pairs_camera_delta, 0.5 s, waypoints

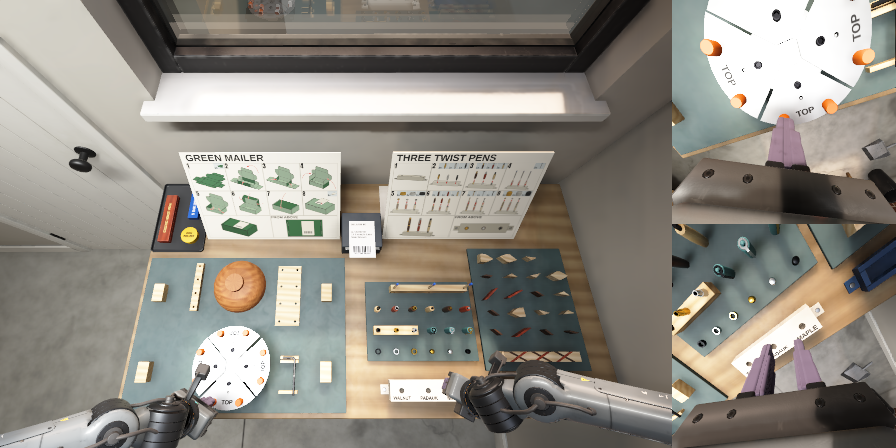R 280 391 741, 0 36 93, 89 43 -17, 27. L -307 431 746, 1 36 93, 87 47 -18, 0. Base. Head 0 69. Camera 1813, 0 -36 -93

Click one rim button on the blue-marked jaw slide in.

R: position x=-1 y=+0 z=+0 | L: position x=+1 y=+3 z=+9 rotation rx=-0.3 ry=-0.5 rz=+0.0 | base forward=+0 left=+0 turn_left=+0.0
